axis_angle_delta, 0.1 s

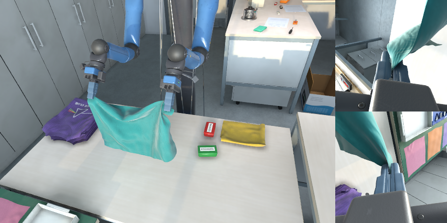R 709 -191 1176, 67 -1 -74, 74 -1 67, 3. L 712 173 1175, 67 -1 -74, -74 0 -67, 7. Base. Camera 1346 436 1713, -72 -30 -63, -32 94 -8

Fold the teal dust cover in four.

right position: 0.3 -0.8 -1.5; rotation: 0.00 -1.00 -0.01 0.9; gripper: 0.0
left position: 0.3 -0.6 -1.7; rotation: 0.00 -0.95 -0.32 0.9; gripper: 0.7
base: 0.0 0.0 0.0
